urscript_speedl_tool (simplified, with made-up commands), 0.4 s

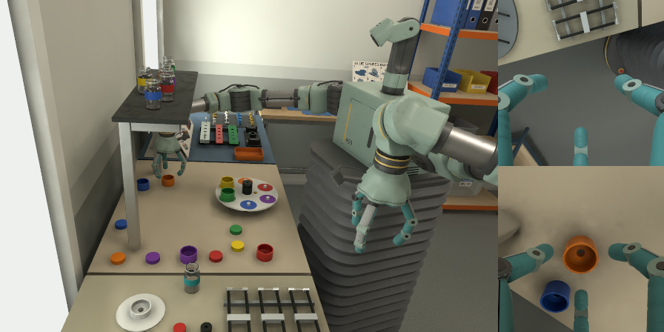R -259 662 1252, 0 100 0, 40 0 -91, 71, tips 0 -43 147, 38 21 147, -37 22 147. L 277 429 599, 0 100 0, -34 0 94, 85, tips 0 50 147, 44 -25 147, -44 -25 147. Base. Camera 1539, 3 44 90, 100 -7 0

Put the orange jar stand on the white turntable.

right: speedl(in_tool([-0.001, -0.002, 0.055, 0.00, 0.00, 0.00]), a=5)
right: rq_move(155)
right: set_thumb([0.000, 0.013, 0.000])
right: set_index([-0.007, -0.003, 0.000])
right: set_middle([0.011, -0.007, 0.000])
left: speedl(in_tool([0.000, 0.000, 0.000, 0.00, 0.00, 0.00]), a=5)
left: rq_move(102)
left: set_thumb([0.000, 0.000, 0.000])
left: set_index([0.000, 0.000, 0.000])
left: set_middle([0.000, 0.000, 0.000])
set_base([0.000, 0.000, 0.000])
